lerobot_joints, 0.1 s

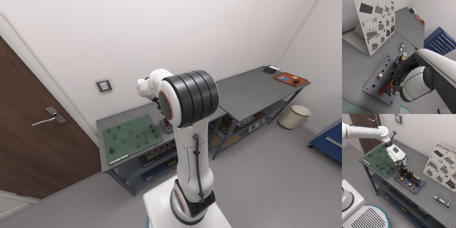R joints 1 11 110 -63 75 88, 564 -139 164, 1 1 -100, 2 -100 0, 19, tips 22 45 177, 35 85 178, 9 85 177, -14 61 79, -31 59 72. Torso joints 525. Base. Head -28 45. Camera 13 118 745, 63 -34 -70, -47 -88 0
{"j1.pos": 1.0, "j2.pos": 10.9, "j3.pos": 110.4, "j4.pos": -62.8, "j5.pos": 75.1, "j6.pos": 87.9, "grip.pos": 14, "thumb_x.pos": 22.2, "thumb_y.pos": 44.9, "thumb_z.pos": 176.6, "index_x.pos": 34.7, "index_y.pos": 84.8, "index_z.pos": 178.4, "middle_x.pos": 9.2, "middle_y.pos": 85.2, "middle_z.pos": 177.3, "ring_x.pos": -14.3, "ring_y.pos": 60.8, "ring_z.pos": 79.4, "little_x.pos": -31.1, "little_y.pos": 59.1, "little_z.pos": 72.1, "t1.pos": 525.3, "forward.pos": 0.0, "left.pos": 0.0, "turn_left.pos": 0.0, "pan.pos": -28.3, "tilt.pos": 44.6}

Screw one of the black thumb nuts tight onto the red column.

{"j1.pos": 1.1, "j2.pos": 20.4, "j3.pos": 97.6, "j4.pos": -63.2, "j5.pos": 96.9, "j6.pos": 94.9, "grip.pos": 3, "thumb_x.pos": 25.5, "thumb_y.pos": 60.3, "thumb_z.pos": 172.4, "index_x.pos": 32.7, "index_y.pos": 75.9, "index_z.pos": 175.6, "middle_x.pos": 8.9, "middle_y.pos": 79.2, "middle_z.pos": 174.6, "ring_x.pos": -14.8, "ring_y.pos": 60.7, "ring_z.pos": 79.4, "little_x.pos": -30.5, "little_y.pos": 59.1, "little_z.pos": 72.2, "t1.pos": 525.5, "forward.pos": 0.1, "left.pos": 0.2, "turn_left.pos": 0.0, "pan.pos": -28.2, "tilt.pos": 44.6}
